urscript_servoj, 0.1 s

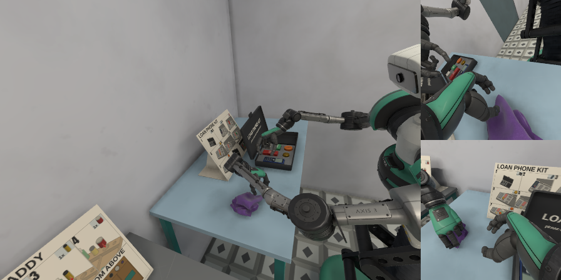R joints 39 58 -27 116 68 -59 50, 527 -166 159, 0 57 -82, 100 0 0, 40, tips 15 19 124, 24 74 125, 7 74 125, -10 40 66, -22 39 60. L joints 75 12 -65 56 99 -90 -84, 525 -7 56, -3 -2 -100, 54 84 -3, 36, tips 15 -21 124, 24 -73 125, 6 -73 125, -10 -40 66, -21 -39 60. Torso joints 230. Base. Camera 346 658 669, 45 -77 -44, -89 -44 -15
servoj([0.6805, 1.0179, -0.4729, 2.0220, 1.1843, -1.0285, 0.8735]) # right
rq_move(149) # right
set_thumb([0.015, 0.019, 0.124]) # right
set_index([0.024, 0.074, 0.125]) # right
set_middle([0.007, 0.074, 0.125]) # right
set_ring([-0.010, 0.040, 0.066]) # right
set_little([-0.022, 0.039, 0.060]) # right
servoj([1.3114, 0.2156, -1.1270, 0.9747, 1.7306, -1.5656, -1.4672]) # left
rq_move(158) # left
set_thumb([0.015, -0.021, 0.124]) # left
set_index([0.024, -0.073, 0.125]) # left
set_middle([0.006, -0.073, 0.125]) # left
set_ring([-0.010, -0.040, 0.066]) # left
set_little([-0.021, -0.039, 0.060]) # left
set_torso([0.230])
set_base([0.000, 0.000, 0.0000])

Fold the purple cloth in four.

set_little([-0.021, 0.039, 0.060]) # right
servoj([1.2711, 0.2062, -1.1346, 0.9521, 1.7081, -1.5289, -1.4980]) # left
rq_move(160) # left
set_index([0.024, -0.072, 0.125]) # left
set_middle([0.006, -0.072, 0.125]) # left
set_ring([-0.010, -0.040, 0.065]) # left
set_base([0.000, 0.000, -0.0004])
